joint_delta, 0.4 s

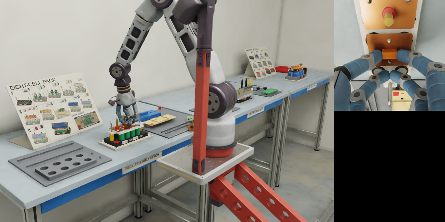R joints -11 25 124 -18 35 25, 700 40 951, 0 -18 -98, 100 1 0, 18, tips 19 -16 146, 18 18 146, -18 7 146, -18 -6 147. Torso joints 450. Base. Camera -374 989 1430, 64 -72 -29, -74 -67 1

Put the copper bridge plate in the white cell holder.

R500500500500501501514t500493500i500509500m500511499r500489499 B500500500
